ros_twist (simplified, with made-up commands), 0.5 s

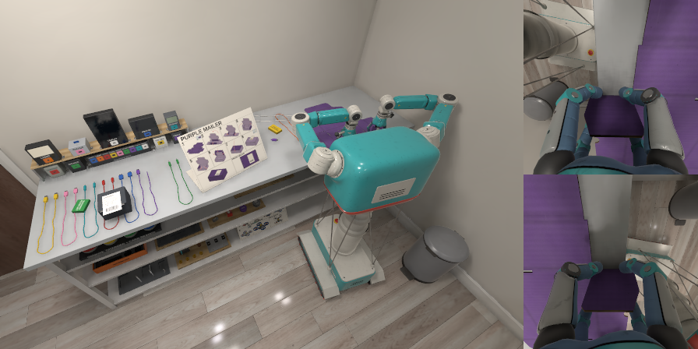R 376 -271 32, 1 0 -100, -82 58 -1, 36, tips 0 -24 123, 25 0 123, 0 25 123, -25 0 123. L 333 -43 29, -2 0 -100, 57 82 -1, 36, tips 0 25 123, 25 0 123, 0 -25 123, -25 0 123. Base. Camera -615 736 973, 66 -19 -73, -28 -96 0

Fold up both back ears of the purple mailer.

right_twist: {linear: {x: 0.022, y: -0.045, z: 0.102}, angular: {x: 0.02, y: 0.01, z: 0.00}}
right_gripper: {position: 0.036}
right_thumb: {thumb_x: 0.000, thumb_y: 0.000, thumb_z: 0.000}
right_index: {index_x: 0.000, index_y: 0.000, index_z: 0.000}
right_middle: {middle_x: 0.000, middle_y: 0.000, middle_z: 0.000}
right_ring: {ring_x: 0.000, ring_y: 0.000, ring_z: 0.000}
left_twist: {linear: {x: 0.023, y: 0.025, z: 0.116}, angular: {x: -0.05, y: -0.02, z: 0.00}}
left_gripper: {position: 0.036}
left_thumb: {thumb_x: 0.000, thumb_y: 0.000, thumb_z: 0.000}
left_index: {index_x: 0.000, index_y: 0.000, index_z: 0.000}
left_middle: {middle_x: 0.000, middle_y: 0.000, middle_z: 0.000}
left_ring: {ring_x: 0.000, ring_y: 0.000, ring_z: 0.000}
cmd_vel: {linear: {x: 0.000, y: 0.000}, angular: {z: 0.000}}
